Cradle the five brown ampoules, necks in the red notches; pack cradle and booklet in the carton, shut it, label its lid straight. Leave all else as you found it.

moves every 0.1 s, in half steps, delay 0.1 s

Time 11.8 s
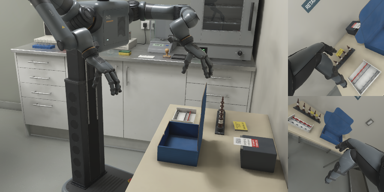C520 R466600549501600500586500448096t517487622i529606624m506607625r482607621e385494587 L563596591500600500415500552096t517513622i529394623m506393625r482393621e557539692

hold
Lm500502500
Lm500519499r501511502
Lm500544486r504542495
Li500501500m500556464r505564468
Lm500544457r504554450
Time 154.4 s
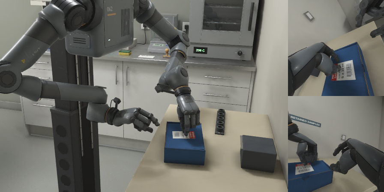C520 R513620501584554490536432436016t517524624i526569625m506544575r487541567e396569480 L543630514506599484469517594003t518467623i525440625m506456575r487460567e547568632

L489520502
L500516500
hold
hold
hold
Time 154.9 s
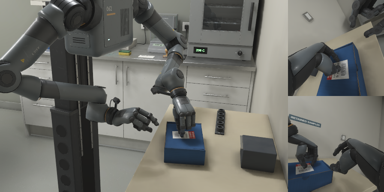C520 R512620501584553490536432436016t517524624i526569625m506544575r487541567e396569479 L541632515506599484469517594003t517468623i525440625m506456575r487460567e545571632

hold
Lt500501501
hold
L502506501
L502498501e506494500
L498488499
L480488501
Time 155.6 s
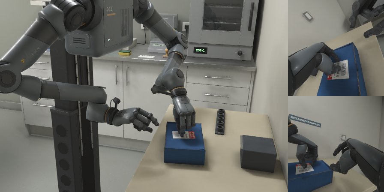C520 R512620501584553490536432436016t517524624i526569625m506544575r487541567e396569479 L540631515506599484469517594004t517468624i525440625m506456575r487460567e546570632

L466496505
L473510505
L489520502
L498516499
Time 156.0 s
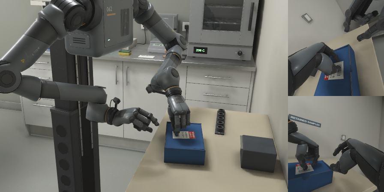C520 R512620501584553490536432436016t517524624i526569625m506544575r487541567e396569479 L535632515506598484469518594004t516469624i525440625m506456575r487460567e543572633

L502510501t501499499
hold
L503510499t501500500
hold
hold
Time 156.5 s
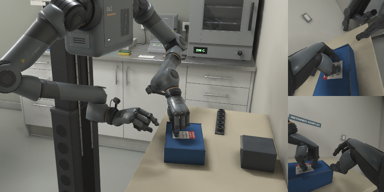C520 R512620501584553490536432436016t517524624i526569625m506544575r487541567e396569479 L535632515506599484469517594003t516468623i525440625m506456575r487460567e543572633

hold
L502490501t501504500i500496500
L502470505t502511500i501490500
L507446522t500516500i501485500
L508434548t500516500i502485500e519452547
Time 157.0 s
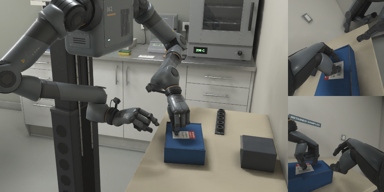C520 R512620501584553490536432436016t517524624i526569625m506544575r487541567e396569479 L536629516506599484469517594008t517471623i525436625m506456575r487460567e544571634

L510440567t499510500e514442567
L512452579e502440577
L515462584e489436583
L513468581e484432579
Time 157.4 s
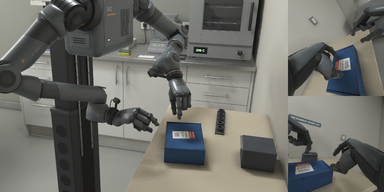C520 R512620501584553490536432436016t517524624i526569625m506544575r487541567e396569479 L538616532506598483469518594031t517486623i526421625m506456575r487460567e545556652

L510476567
L507482547
L504490525
L502498507
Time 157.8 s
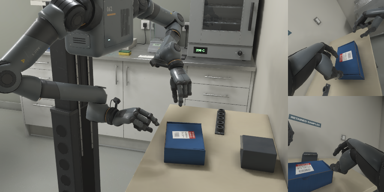C520 R512620501584553490536432436016t517524624i526569625m506544575r487541567e396569479 L540611544506598484469517594031t517487623i526421625m506456575r487460567e542547661

hold
hold
hold
hold
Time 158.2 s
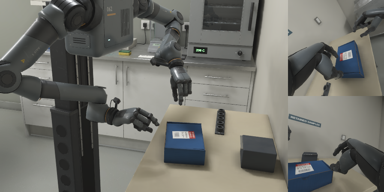C520 R512620501584553490536432436016t517524624i526569625m506544575r487541567e396569479 L540611545506599484469517594031t517487623i526421625m506456575r487460567e542546662

hold
hold
hold
hold
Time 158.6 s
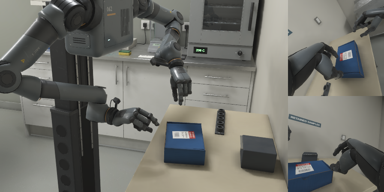C520 R512620501584553490536432436016t517524624i526569625m506544575r487541567e396569479 L540611545506599484469517594031t517487623i526421625m506456575r487460567e542546662

hold
hold
hold
hold
